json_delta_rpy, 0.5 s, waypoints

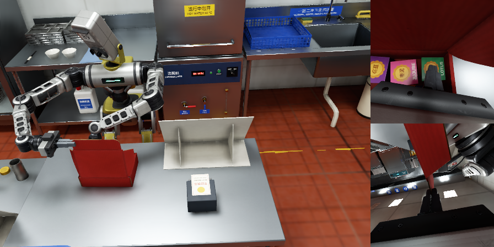R 568 -102 1056, 8 100 0, -100 8 0, 2. L 541 -78 852, 57 -18 -80, -30 -96 0, 0. Base. Camera 1526 370 1867, -79 0 -61, 3 100 -5

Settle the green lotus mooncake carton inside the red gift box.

{"right": {"position": {"x": 0.2, "y": 0.0, "z": -0.2}, "rotation": {"roll": 0.0, "pitch": 0.0, "yaw": -0.2}, "grip": 0.00}, "left": {"position": {"x": 1.0, "y": 15.5, "z": -7.0}, "rotation": {"roll": -0.1, "pitch": -0.1, "yaw": 0.0}}, "base": {"forward": 0.0, "left": 0.1, "turn_left": 0.0}}
